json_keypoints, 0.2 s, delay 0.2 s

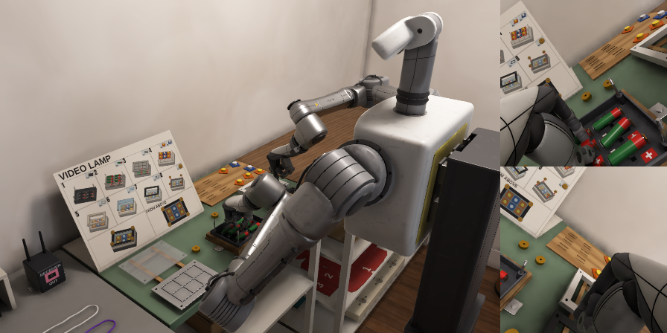R 504 -169 118, 0 0 -100, 100 0 0, 0, tips 22 47 87, 19 51 134, 7 47 80, -11 43 71. L 504 34 38, 8 -5 -100, -100 3 -8, 0, tips 17 -43 133, 17 -66 135, 7 -49 68, -11 -47 60. Base. Camera -246 914 830, 56 -70 -45, -78 -63 1
{"right": {"points": [504.5, -169.2, 237.7, 494.3, -169.0, 117.7, 514.3, -169.0, 117.7], "thumb": [22.4, 47.3, 86.7], "index": [18.6, 51.3, 134.4], "middle": [6.8, 47.3, 80.2], "ring": [-11.1, 43.2, 71.3]}, "left": {"points": [494.6, 40.0, 157.1, 494.5, 34.0, 36.8, 514.4, 33.4, 38.5], "thumb": [17.4, -42.7, 132.8], "index": [17.4, -65.5, 135.3], "middle": [6.8, -49.0, 68.1], "ring": [-10.9, -47.0, 60.3]}, "base": [0.0, 0.0, 0.000]}

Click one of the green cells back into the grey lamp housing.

{"right": {"points": [504.9, -169.0, 237.5, 494.7, -168.8, 117.5, 514.7, -168.9, 117.4], "thumb": [22.9, 47.3, 86.5], "index": [18.4, 51.6, 134.5], "middle": [6.5, 46.6, 80.9], "ring": [-11.2, 43.2, 71.2]}, "left": {"points": [494.2, 40.6, 146.0, 495.0, 34.5, 25.8, 514.9, 34.1, 27.6], "thumb": [21.4, -80.7, 110.9], "index": [28.3, -16.5, 102.2], "middle": [6.7, -49.1, 68.1], "ring": [-10.9, -46.3, 60.4]}, "base": [-0.2, 0.0, 0.000]}
